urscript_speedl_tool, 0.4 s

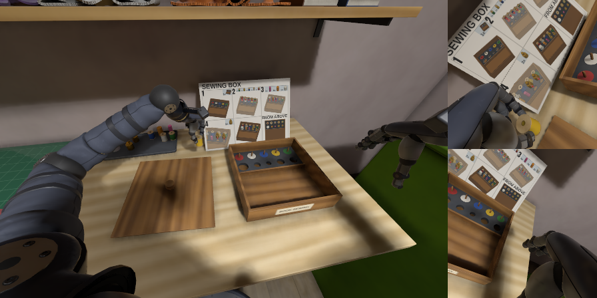R 363 273 257, 0 100 0, 0 0 100, 96, tips 15 -12 123, 21 106 124, 4 106 125, -13 107 122, -28 104 102. L -98 375 484, 0 100 0, -40 0 -92, 13, tips 15 -28 124, 15 -66 125, 6 -45 63, -10 -42 56, -22 -42 51. Base. Head 20 42. Camera 1310, 0 67 74, 100 0 0

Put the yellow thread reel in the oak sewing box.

speedl(in_tool([0.000, 0.000, 0.000, 0.00, 0.00, 0.00]), a=5) # right
rq_move(0) # right
set_thumb([0.000, 0.000, 0.000]) # right
set_index([0.000, 0.000, 0.000]) # right
set_middle([0.000, 0.000, 0.000]) # right
set_ring([0.000, 0.000, 0.000]) # right
set_little([0.000, 0.000, 0.000]) # right
speedl(in_tool([0.170, -0.095, 0.005, -0.01, -0.01, 0.28]), a=5) # left
rq_move(255) # left
set_thumb([0.000, 0.000, 0.000]) # left
set_index([0.000, 0.000, 0.000]) # left
set_middle([0.000, 0.000, 0.000]) # left
set_ring([0.000, 0.000, 0.000]) # left
set_little([0.000, 0.000, 0.000]) # left
set_base([0.000, 0.000, 0.000])
set_head([0.00, 0.00])
